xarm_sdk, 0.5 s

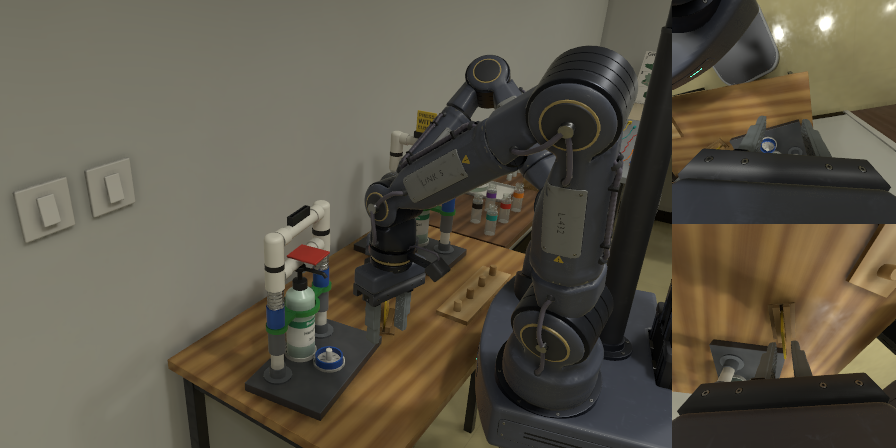R 406 -144 94, -4 26 -97, -99 -16 0, 20. L 313 198 231, 0 0 -100, 50 87 0, 50. Base. Camera 106 974 791, 32 -84 -43, -93 -36 1
right.set_servo_cartesian([405.9, -143.8, 93.5, -179.9, 15.1, -81.0])
right.set_gripper_position(154)
left.set_servo_cartesian([312.5, 198.1, 231.4, 179.8, 0.1, 150.3])
left.set_gripper_position(387)
base.move(0.0, 0.0, 0.0)

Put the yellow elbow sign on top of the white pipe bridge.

right.set_servo_cartesian([405.5, -136.4, 65.5, -179.8, 15.1, -81.0])
right.set_gripper_position(0)
left.set_servo_cartesian([312.9, 198.2, 231.3, 179.9, 0.0, 150.3])
base.move(0.0, 0.1, 0.0)
